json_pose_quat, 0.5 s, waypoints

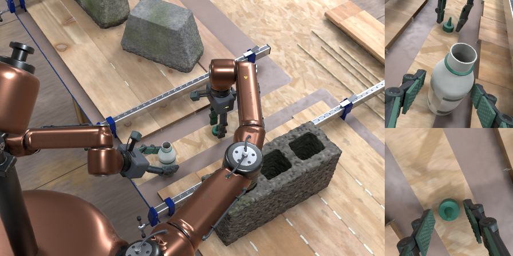R 757 -305 834, 0 0 -100, 83 56 0, 50. L 560 -169 875, 59 -51 -62, -66 -75 0, 76. Camera -382 -435 2286, 60 12 -79, 20 -98 1
{"right": {"position": [0.757, -0.305, 0.834], "rotation": [0.001, -0.468, -0.884, 0.001], "gripper": 0.050}, "left": {"position": [0.560, -0.169, 0.875], "rotation": [0.152, 0.844, -0.316, 0.406], "gripper": 0.076}}

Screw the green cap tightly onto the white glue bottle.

{"right": {"position": [0.756, -0.305, 0.826], "rotation": [0.001, -0.469, -0.883, -0.001], "gripper": 0.023}, "left": {"position": [0.564, -0.173, 0.869], "rotation": [0.154, 0.842, -0.316, 0.409], "gripper": 0.045}}
